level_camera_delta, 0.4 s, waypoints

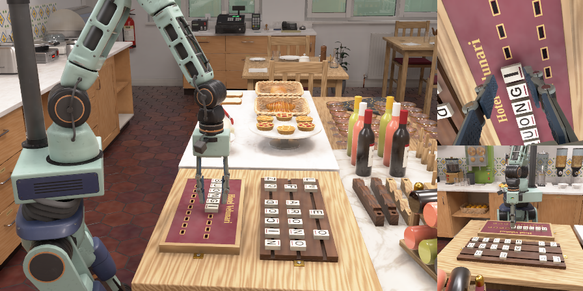R -22 570 1240, 1 100 0, -100 1 8, 47. Base. Camera 629, 0 33 95, 100 1 0

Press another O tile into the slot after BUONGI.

R646481443499500500500 B500500500
